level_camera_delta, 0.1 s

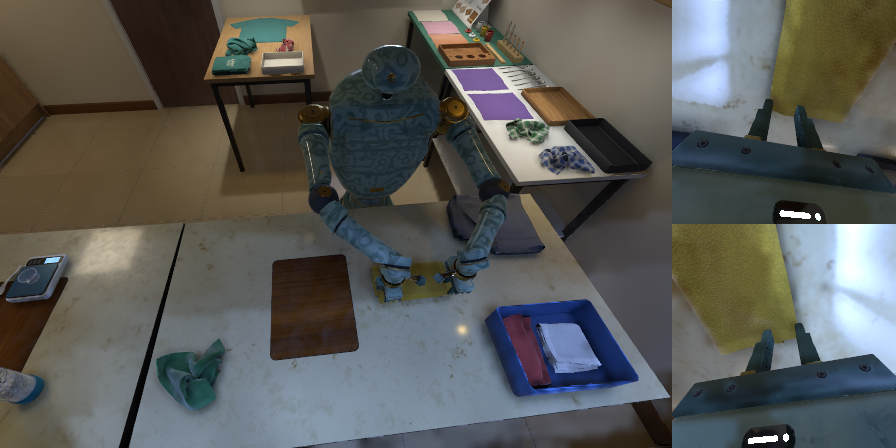R 163 940 433, -1 100 6, 10 6 -99, 31. L 380 939 460, -1 100 9, -10 -9 99, 31. Base. Camera 981, 0 79 61, 100 1 0

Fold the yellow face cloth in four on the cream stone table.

R499509485502499501500 L505509487501499500500
